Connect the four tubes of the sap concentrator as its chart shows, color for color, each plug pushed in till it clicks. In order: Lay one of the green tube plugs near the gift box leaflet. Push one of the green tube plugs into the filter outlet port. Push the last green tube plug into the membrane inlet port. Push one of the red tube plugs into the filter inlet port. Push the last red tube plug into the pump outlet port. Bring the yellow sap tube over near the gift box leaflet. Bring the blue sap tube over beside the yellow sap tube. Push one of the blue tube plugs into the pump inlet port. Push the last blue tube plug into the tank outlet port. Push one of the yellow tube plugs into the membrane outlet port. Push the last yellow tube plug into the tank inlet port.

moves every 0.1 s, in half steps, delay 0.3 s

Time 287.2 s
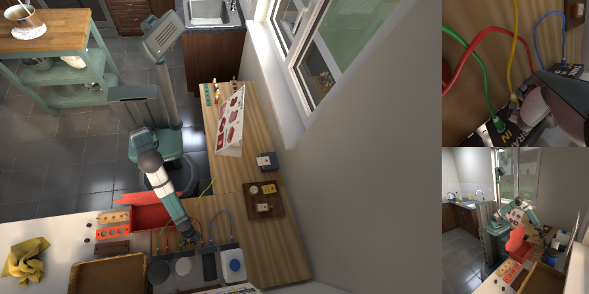C563 R470810252464573442585552512003t518535606i519559607m506546562e437689326

R501502493
R501502493
R499500494
hold
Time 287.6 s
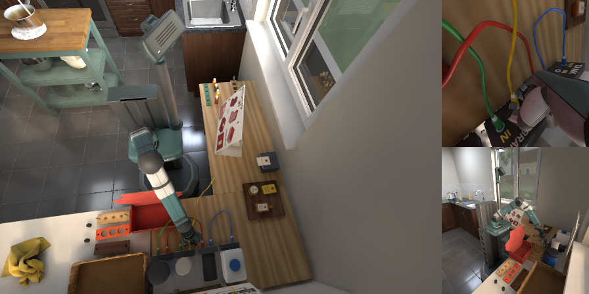C563 R471811251464573443585552512003t518535606i519559607m506546562e438690325

Rt500507497i501494497m500500501
Rt500508496i501492496
Rt500510496i501491496
Rt500511495i502490495
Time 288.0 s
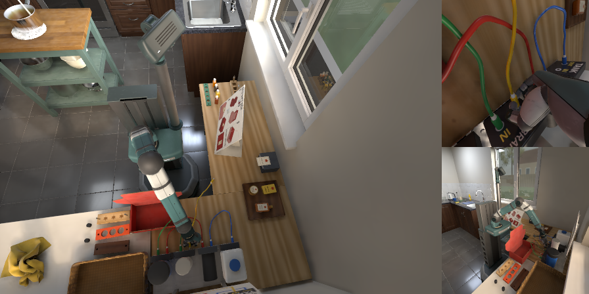C563 R471811250464573443585552512003t519535606i519559607m506546562e438690325

Rt500512494i502489494
Ri502488493
hold
R501500497t501515492i503486492
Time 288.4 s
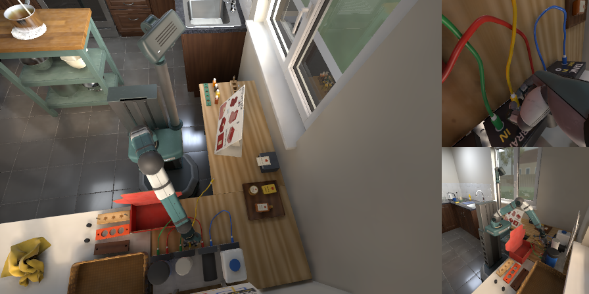C563 R471811250464573442585552512002t518535606i518559607m506546563e438690325

R500500496t501518490i503484490
R501498493t501518489i504483489
R500498491
R502500490
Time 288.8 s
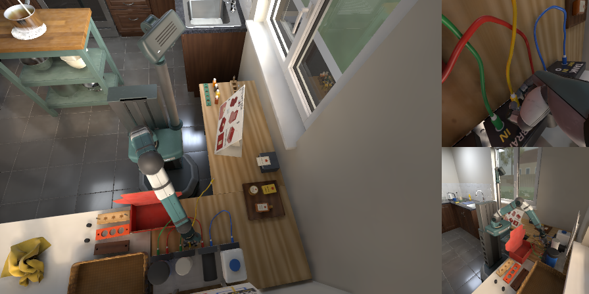C563 R471811250464573443585552512002t519535606i518559607m506546563e438690325

R501498488
R501498487
hold
hold
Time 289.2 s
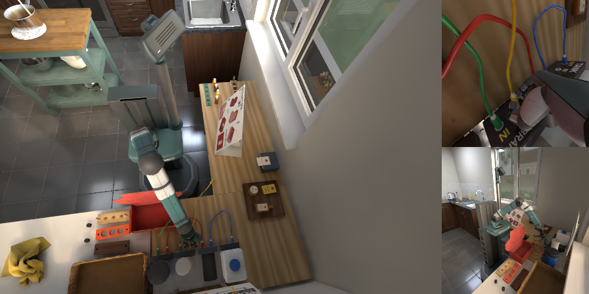C563 R471811249463573443584552513002t519535606i518559607m506546563e438691324

hold
hold
hold
R499498494t500510495i502491495
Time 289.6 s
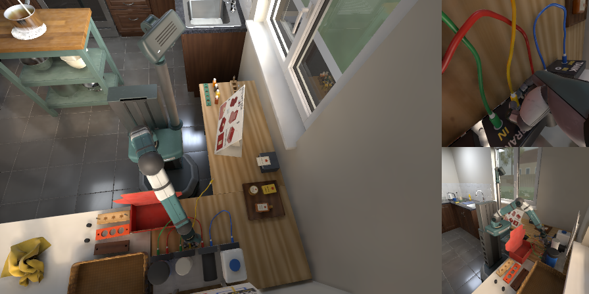C563 R471811249463573442584552513002t520535606i518559607m506546563e438691324

R500498496t500499500i500499500
R499498498t500498500i500502500
R498498501t500496501i499504500
R497500512
R496502521t500498500
R496504526t499499499m500499504
R496504526t498505500i501496501m500498511
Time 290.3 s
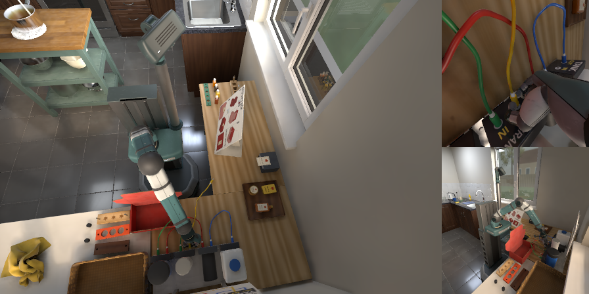C563 R470811249464573442585552512007t520532607i518563607m506546563e437690325

R498502514500500500500t498505500i500496501
R501498502i501496500
Ri500495500
R501500497i501495500m500500501
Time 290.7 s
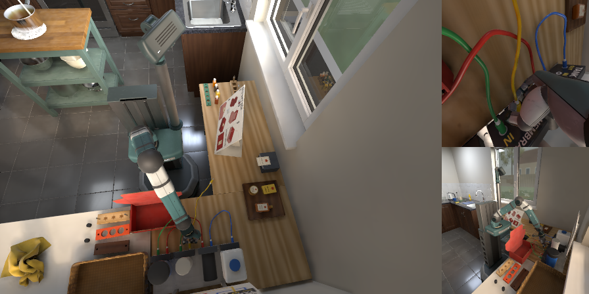C563 R470811254464573442585551512002t518535606i518561608m506543572e437688326

Rt500501500i500495500
Rt500499499i500498499
Rt500506496i501493496m500500498
Rt501511494i502489493m500500497
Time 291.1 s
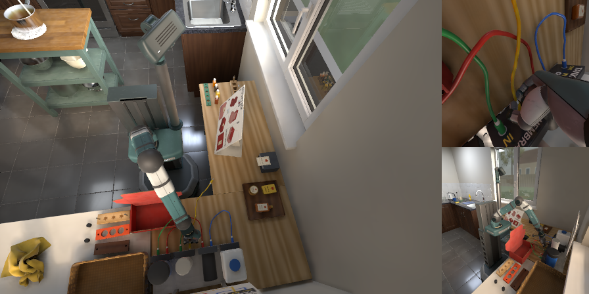C563 R470811254464573442585551513000t518536607i519556608m506543574e438689326

Rt501512494i502488493m500500497
Rt502512494i502488493m500500497
R498502501t501513493m500500497
R497502499t501511495i500490494m500500497
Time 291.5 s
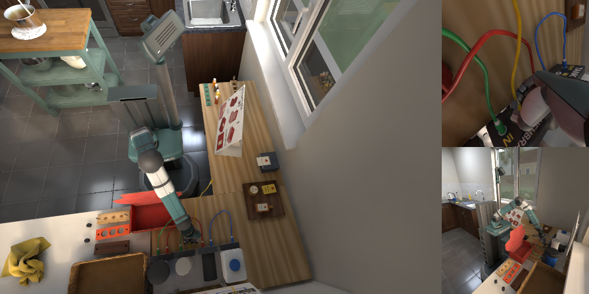C563 R470811253464573442585551512000t518537605i521554607m506543571e437689326

R499500494t501507497i501493497m500500497
R501500488m500500497
R502498486i501493496m500500497
R503496481t501509496i502491495m500500497
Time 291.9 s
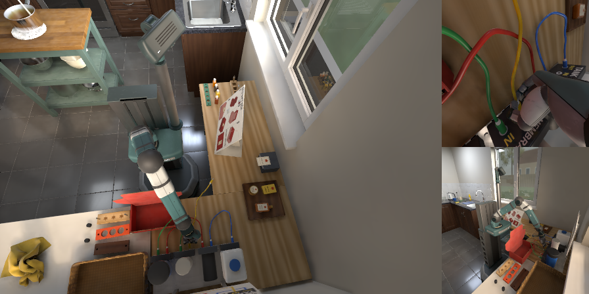C563 R470811253464573443585552512000t518537605i520554607m506543568e437689326

R504496479t501511495i502490495m500501498
R507496475t500512495i499489495m500501498
R508496473t501513494i499489494m500501499
R508492468t501513494i502488494m500501499
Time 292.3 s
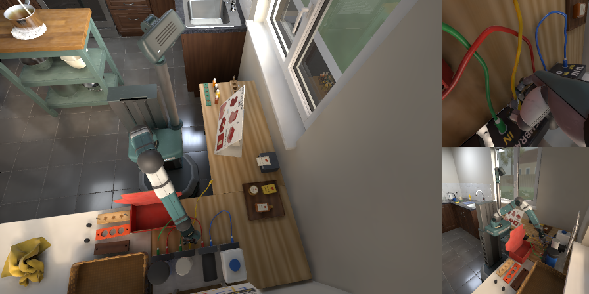C563 R470811252464573443585552513000t519537604i523554606m506544564e437690325

R508492468
Rt501512495
hold
hold
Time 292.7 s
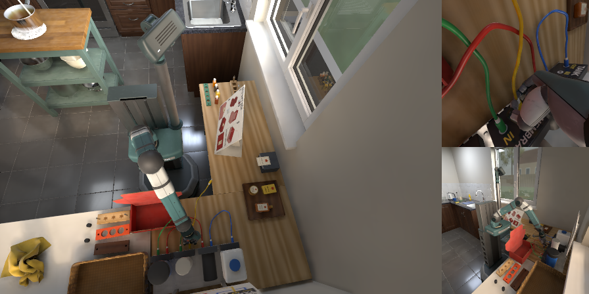C563 R470812252463573443584552513000t519538603i520553605m506545563e438690325

R507492477
R505494482
R505498481
R504502479
R505500476
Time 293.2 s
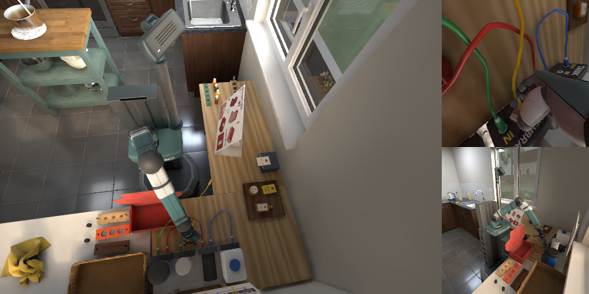C563 R470812252464573442584552513000t519538603i520553605m506545563e437690325

R507498475
R506496473
R507496471
R507496471499502498500
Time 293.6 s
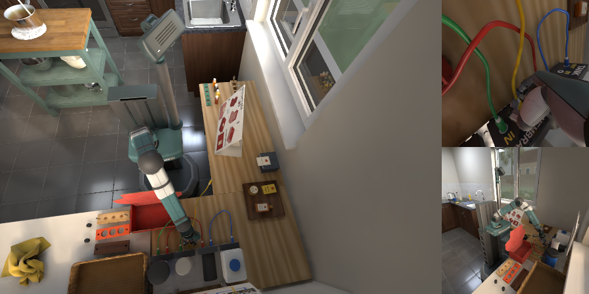C563 R469812251464573442584552513000t519538603i520553605m506545563e438690324

hold
hold
hold
hold
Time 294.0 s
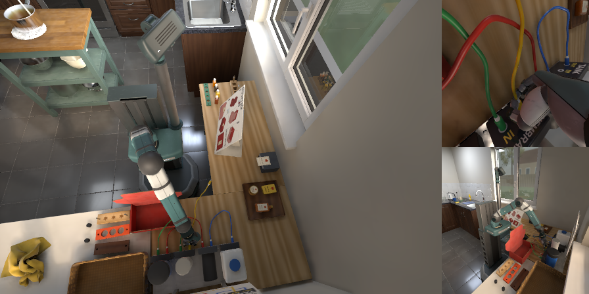C563 R469812250464573442584552513000t519538603i520553605m506545563e438691324

hold
hold
hold
hold
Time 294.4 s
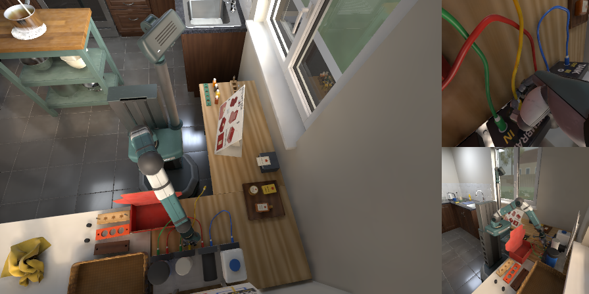C563 R469812250464573442584552513000t519538603i520553605m506545563e438691324

hold
hold
hold
R504496489
